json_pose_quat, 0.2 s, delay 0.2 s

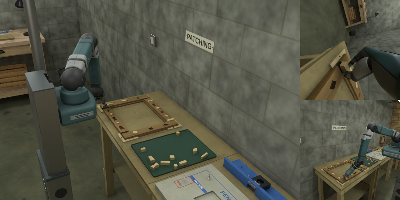R 373 473 47, 51 3 -86, -3 100 2, 7, tips 15 31 124, 15 62 125, 7 44 69. Base. Camera -255 -1377 1073, 42 78 -46, 88 -47 0
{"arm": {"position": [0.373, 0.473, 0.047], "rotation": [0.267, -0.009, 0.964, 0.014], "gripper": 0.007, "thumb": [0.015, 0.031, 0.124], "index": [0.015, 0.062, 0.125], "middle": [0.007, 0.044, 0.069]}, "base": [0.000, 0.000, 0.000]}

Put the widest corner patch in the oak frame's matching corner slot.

{"arm": {"position": [0.374, 0.473, 0.041], "rotation": [0.269, -0.008, 0.963, 0.015], "gripper": 0.000, "thumb": [0.017, 0.034, 0.123], "index": [0.016, 0.058, 0.124]}, "base": [0.000, 0.000, 0.001]}
